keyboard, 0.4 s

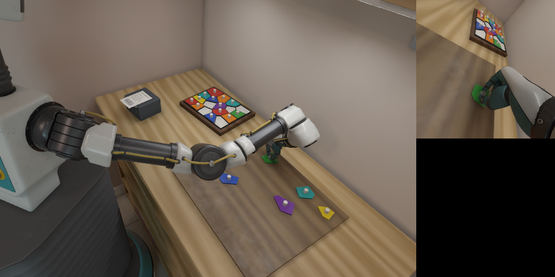R 266 739 718, 0 100 0, -32 0 95, 3, tips 15 33 125, 16 58 126, 7 44 69, -10 40 62, -21 40 56. Base. Camera 772, 3 68 73, 100 -4 0

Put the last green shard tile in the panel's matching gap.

> a22 r42 w31 e4 x3 ring 0 1 -2
